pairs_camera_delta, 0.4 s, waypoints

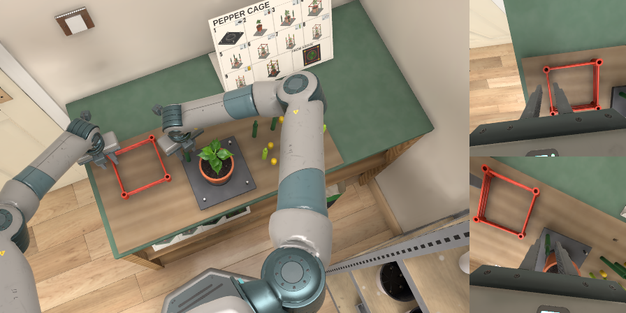R -154 -16 1386, 0 30 95, 80 -58 19, 38. L -403 19 1409, 0 31 95, 91 -38 12, 30. Base. Camera 1428, 0 -30 -95

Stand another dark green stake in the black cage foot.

R: position x=+20 y=-41 z=-73 rotation rx=+0.0 ry=+0.5 rz=+2.0 grip=+4 | L: position x=+0 y=+0 z=+0 | base forward=+0 left=+0 turn_left=+0.0
